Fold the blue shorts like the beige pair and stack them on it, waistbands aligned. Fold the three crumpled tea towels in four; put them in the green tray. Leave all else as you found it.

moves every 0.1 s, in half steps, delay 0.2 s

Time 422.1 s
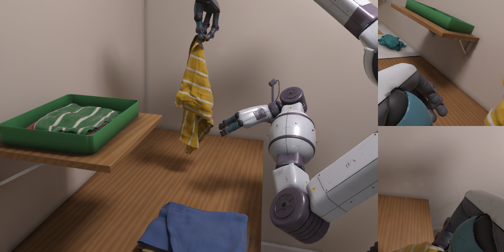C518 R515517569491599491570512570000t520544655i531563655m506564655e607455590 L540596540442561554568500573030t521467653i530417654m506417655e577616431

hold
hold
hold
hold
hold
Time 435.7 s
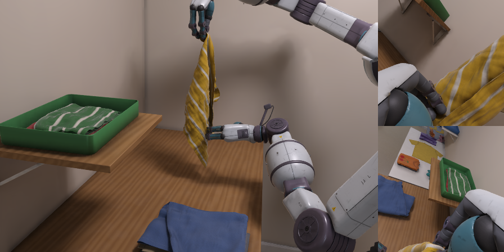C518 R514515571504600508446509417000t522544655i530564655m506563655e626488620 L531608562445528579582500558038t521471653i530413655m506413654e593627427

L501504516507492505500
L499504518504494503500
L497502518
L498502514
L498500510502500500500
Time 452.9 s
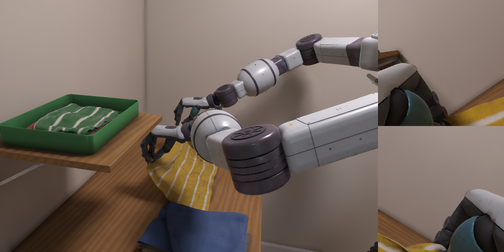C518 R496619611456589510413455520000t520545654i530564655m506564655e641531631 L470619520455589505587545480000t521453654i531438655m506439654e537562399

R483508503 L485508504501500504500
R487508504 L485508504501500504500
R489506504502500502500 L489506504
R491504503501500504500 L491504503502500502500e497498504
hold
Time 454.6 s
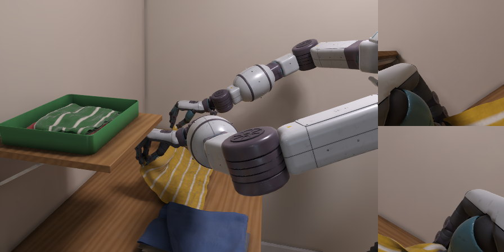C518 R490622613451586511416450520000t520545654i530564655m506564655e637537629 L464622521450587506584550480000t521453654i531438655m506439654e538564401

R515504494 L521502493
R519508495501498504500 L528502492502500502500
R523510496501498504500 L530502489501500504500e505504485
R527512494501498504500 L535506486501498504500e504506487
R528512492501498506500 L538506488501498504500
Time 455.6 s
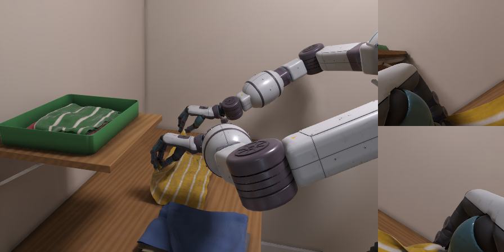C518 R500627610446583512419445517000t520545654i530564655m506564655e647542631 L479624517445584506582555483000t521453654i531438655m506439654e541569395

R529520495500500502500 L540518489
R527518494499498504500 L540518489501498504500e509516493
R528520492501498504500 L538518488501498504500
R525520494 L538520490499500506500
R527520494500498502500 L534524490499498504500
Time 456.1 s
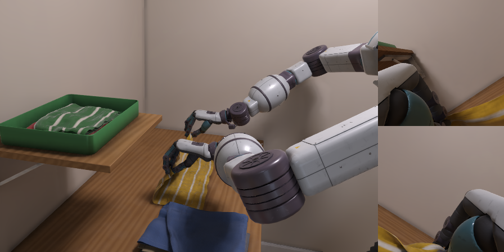C518 R508631608443582511420442516000t520545654i530564655m506564655e652544632 L490628513442581507580559485000t521453654i531438655m506439654e543573393

R525520494499498504500 L534524490501498504500e509518497
R525524494 L536526490
R523524494 L534526492499498504500
R523522496502498502500 L532528491499498504500
R523526494e504504499 L532532491501498504500
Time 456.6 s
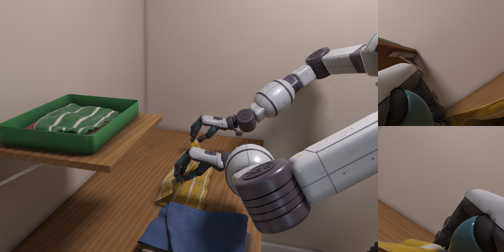C518 R515637607441580511421440515000t520545654i530564655m506564655e656546632 L499634511438579507577562486000t521453654i531438655m506439654e546578391

R521528495500498502500 L528534491
R517524495 L525532494500498502500e510518504
R519528495 L523536494500498502500e509520506
R515526496500498500500 L521532495e509520506
R512522498 L517530495500498502500e511518504
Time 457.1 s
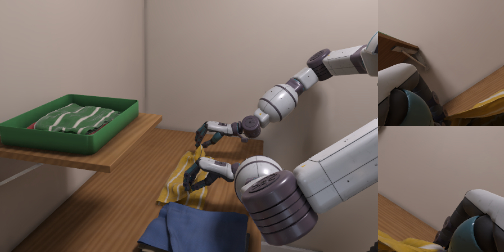C518 R521643605439579511422439514000t520545654i530564655m506564655e658548632 L507642508436577506576564487000t521453654i531438655m506439654e550585391

R511520498 L513526496e509516506
R509518497 L511522498e508512503
R506516499 L509518497e506510503
R504510501 L504514499e506506503
L502508498e504504503
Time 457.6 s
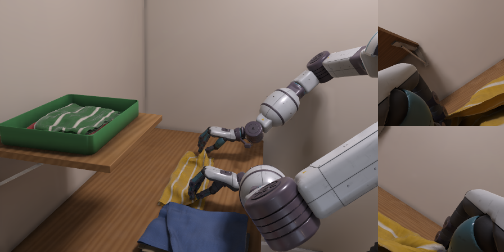C518 R524649604439579510422439513000t520545654i530564655m506564655e658550631 L511649507435576505575565488000t521453654i531438655m506439654e552589393

R500500500 Le502502502
L502502500500500500500
hold
hold
hold
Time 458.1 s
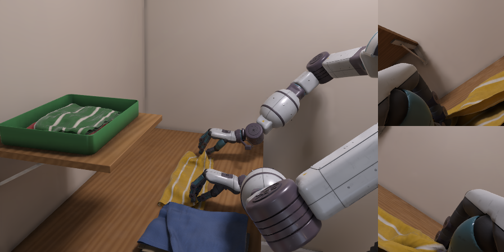C518 R524650604439579510422439513000t520545654i530564655m506564655e658551631 L512651507435576505575565488000t521453654i531438655m506439654e553590393

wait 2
R500500500500498500500 L503500496
L507500495
R502502500 L511502494
L512502492502500502500
R502502498 L512502492
L509500493
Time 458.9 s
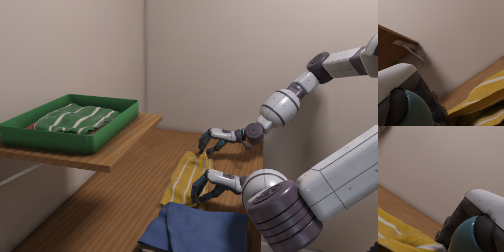C518 R525651604439579510422439512000t520545654i530564655m506564655e658551631 L514651506435576505575565488000t521453654i531438655m506439654e553590392

hold
hold
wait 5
R500498500t502508497i500495498m500500499 Lt502485495i499508497m500501499
R500496500t501499499i500506501m500508500 L500498500t501497498i499496500m499492500
Rt501490499i500516500m500517500 Lt501508499i499485500m500486500
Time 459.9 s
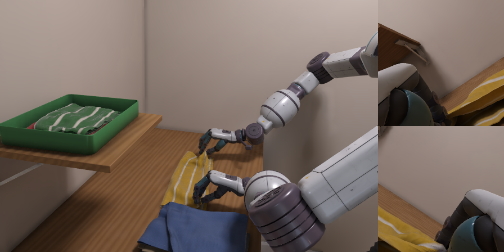C518 R525651604439579510422439512000t520545654i530564655m506564655e658551631 L515651505434575506574566488000t521453654i531438655m506439654e554591391

R500496500t501487500i500518500m500517500 L500498500t501512499i499483500m500486500
R500496500i500515499 L500498500t501512500i500482499m500487501
R500496500t500495500i500507499 L500496500t500507500i500491499
R500496500 Lt500502500
R500496500 L500498500
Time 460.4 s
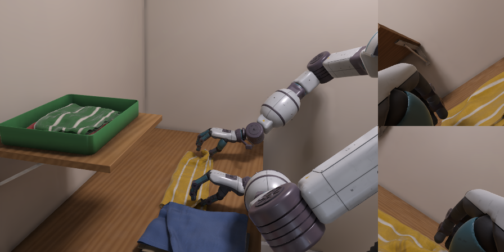C518 R525650604439579510422439512027t521534654i530581655m506582654e658550631 L515651505434575506574566488021t521463653i529422655m506423654e554591391

hold
R500498500 L502500500
R506498499 L507500497e498496502
R512498498 L513500496
R523498496 L521496495
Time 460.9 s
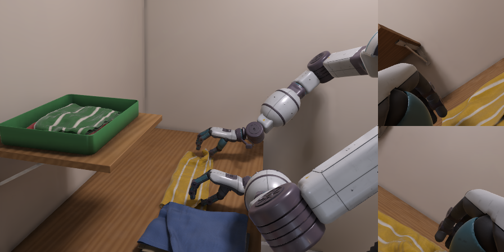C518 R525649604439579510422439512030t521533653i530584654m506583654e659550631 L516651505434575506574566488027t521466653i530419654m506419655e554591391

R530498493 L529496495
R534494493 L534492493
R534492493 L534492492e503504496
R532490491500498500500 L534490492e500500498
R532488493 L530486493
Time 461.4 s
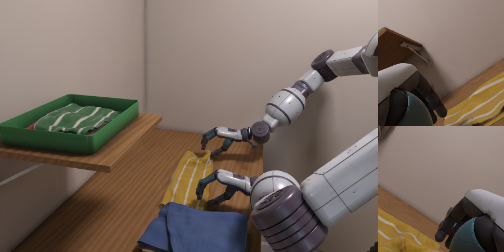C518 R532648603439579510422439513030t521533653i530584654m506583655e663548632 L522649504434575506574566488027t521466653i529419654m506419655e555592390

R532484493 L532484493
R532484493 L532484493
R525486494 L525486494
R517490495 L517490495
R508496499 L509494497
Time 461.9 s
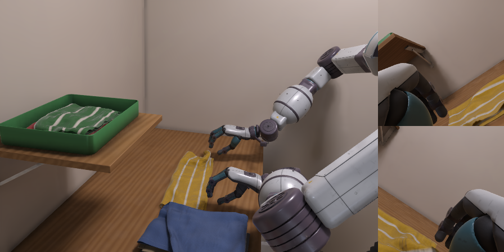C518 R540644601439579509422438512030t521533653i530584654m506583654e670545634 L531645502434575506574566488027t521466653i529419654m506419655e556593388

Le495496503
R500500500
hold
hold
L500500500
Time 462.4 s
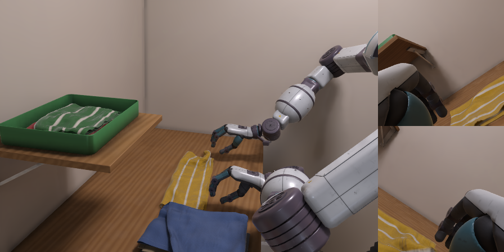C518 R542643601439579509422439512030t521533653i530584654m506583654e673544634 L532644501434575506574566488027t521466653i529419654m506419655e556592388

hold
R500500498
hold
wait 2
R498496502500500498500t500504500i500497500m500496500
R491494503499500496500t500508500i500494500m500493500
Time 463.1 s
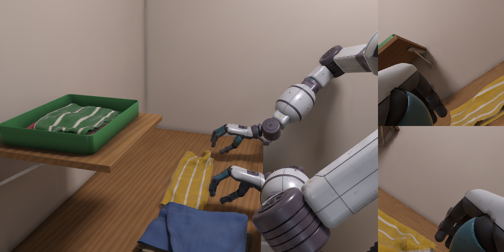C518 R542643600439579509422439512030t521533653i530584654m506583654e673543634 L532644501434575506574566488027t521466653i529419654m506419655e556592388

R485490504499502494500t500506500i500491500
R483490503500502490500t500505500i500496500m500495500e489488502
R479486505498500488500t500505500i500495500m500495500
R475484506498500486500t500501500i500499500m500499500
R472486508499502484500t500506498i500495499m500498499
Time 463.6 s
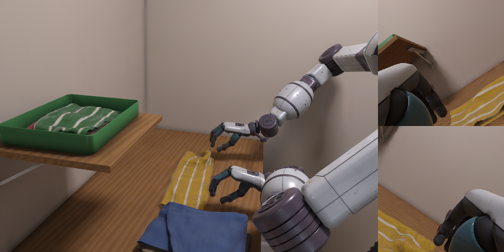C518 R540642601443582509419442513016t521540653i530576655m506576655e672542634 L532644501434575506574566488027t521466653i529419654m506419655e556592388

R471490505497502483500t500502500i500498500m500499500
R471494505497500483500t500503499
R471496503497500483500t501507498i500497499m500497499
R471496505497500483500t500499500i500499500m500499500
R471498505497500481500
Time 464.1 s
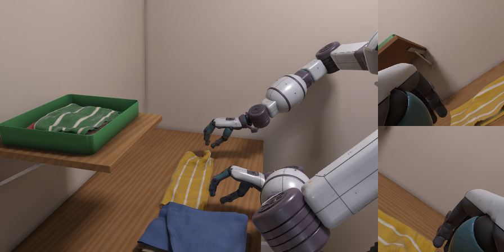C518 R532639602457590507411456514007t522545653i530572654m506573655e667539634 L532644501434575506574566488027t521466653i529419654m506419655e556593388

R471502505497500481500
R471504503497500483500i500501500
R475506504497500483500e454478496
R481506503497500481500
R488508502499500482500
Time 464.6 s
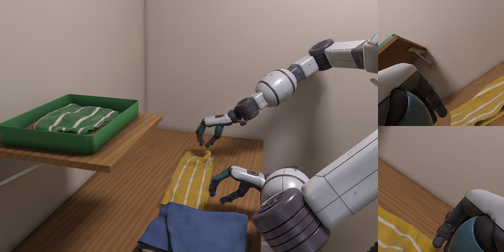C518 R525640603471596504406471515008t521544653i530572654m506572654e658537634 L532644501434575506574566488027t521466653i529419654m506419655e556593388

R498516500499500484500
R504522499497500483500
R508528499497500483500
R512530498498502488500
R521530493500500490500
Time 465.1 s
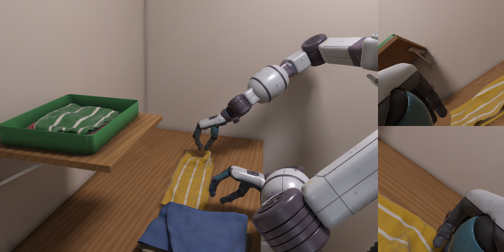C518 R524643603485599502402485515008t521544653i530572654m506572654e649531633 L532644501434575506574566488027t521466653i529419654m506419655e556593388

R528528492499500492500
R528526492499500494500
R525524494499500496500
R519520497499500496500
R512514498
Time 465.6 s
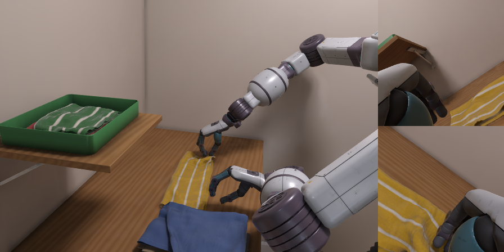C518 R531652602494600501401494516008t521544653i530572654m506572654e646532632 L532644501434575506574566488027t521466653i529419654m506419655e556593388

R507510497500500498500
R504506499
hold
hold
hold
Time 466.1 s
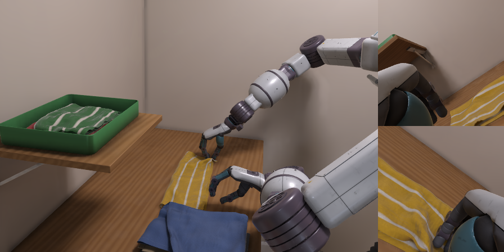C518 R533654601496600501401496516008t521544653i530572654m506572654e647533632 L532644501434575506574566488027t521466653i529419654m506419655e556593388

R496500501
R491502505
R488502508e484492497
R488500508e484490497
R486498510e488492498
R486500510e489498496
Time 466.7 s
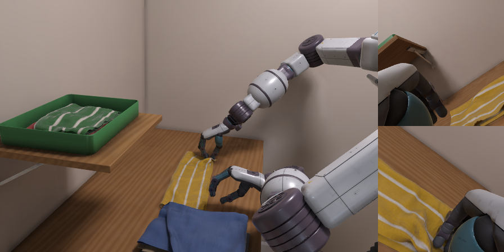C518 R532655603496600501401496516008t521544653i530572654m506572654e645532632 L532645501434575506574566488027t521466653i529419654m506419655e556593388

R487500508e490500496
R489500504e494500499
R497502504e496500499
R500500502
R498494502500500500500
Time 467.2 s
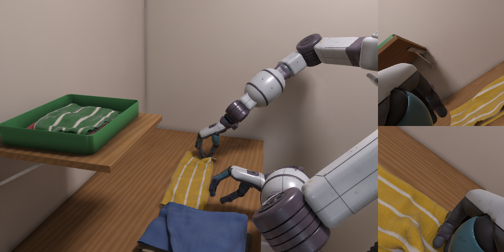C518 R529655604496600501401496516008t521544653i530572654m506572654e642532631 L532644501434575506574566488027t521466653i529419654m506419655e556592388

hold
hold
hold
hold
R500496500t500496500i500504500m500505500 L497496504498504498500t500503500i500496500m500496499
R500492500t500492500i500508500m500508500 L497492508499508496500t500507500i500493500m500493499
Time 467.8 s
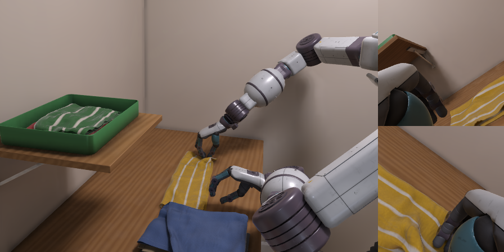C518 R528655605497600501401497516008t521544653i530572654m506572654e642531631 L532644501434575506574566488027t521466653i529419654m506419655e556592388

R500486500500500502500t500489500i500510500m500511500 L494488513499512494500t500510500i500490500m500490500
R502484500t500489500i500511500m500511500 L493488515497516493500t500511500i500489500m500489500
R502478502500500502500t500489500i500511500m500511500 L488482520495520491500t500511500i500489500m500489500
R500474502502500502500t500489500i500511500m500511500 L487480526496524489500t500508500m500492500e474454484
R500472502501500504500t500488500i500511500m500511500 L485480530496528487500e470446483
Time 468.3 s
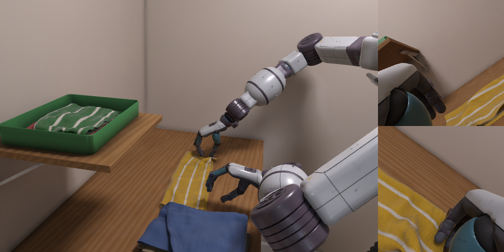C518 R529653605496600500401496516026t521535653i530581654m506581654e644530632 L531643503437577509575563483043t521473653i530410654m506410654e554589386

R502470502t500488500i500511500m500511500 L482480534494530485500
R503468507499500504500t500490500i500510500m500510500 L480484535494532485500
R501466508m500506500 L480488537494534485500
R502472512501498504500 L480496537492534487500e472440495
R501470516 L479498539490534488500e470438507
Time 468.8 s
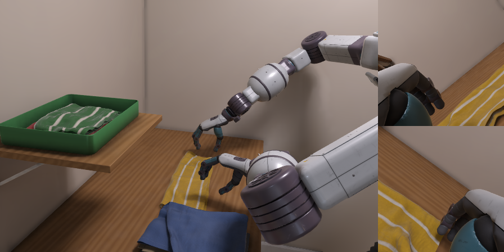C518 R529644606493600501402492516064t521516653i530600654m506601654e649528633 L527638513450585519574553459061t521483653i530401654m506401654e547576383

R503472519501500504500 L479498541488532490500e471442515
R503472521 L479498541488532490500e472442520
R504474523499500504500 L479500541487534492500e473440528
R502472523499500504500 L479500543489534492500e472434534
R505476521501500504500 L479500543488532490500e472432544
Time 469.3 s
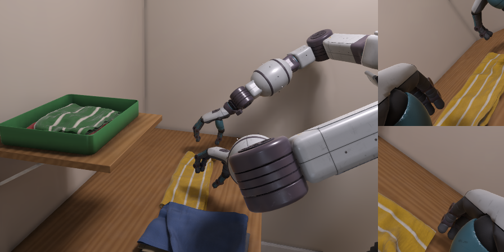C518 R529637610489599502402489515070t521513653i530603654m506603654e655526634 L523638523465591522563540434062t521483653i530401654m506401654e539561385

R504476523501500504500 L477500543488532490500e473428550
R504476523499500504500e530504503 L479500543488532490500e476420561
R506476525499500504500 L479502543487532492500e477412573
R506478525501500504500 L477502541487532492500
R504478525501500506500 L477502539487532494500
